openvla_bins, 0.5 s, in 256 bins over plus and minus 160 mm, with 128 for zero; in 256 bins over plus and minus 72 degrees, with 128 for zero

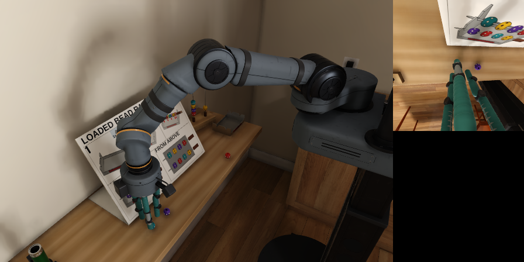R -137 251 827, 3 82 58, -18 -56 81, 36. Base. Camera 724, -2 -82 -57

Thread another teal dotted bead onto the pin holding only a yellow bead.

129 147 141 128 128 128 71 128 128 128
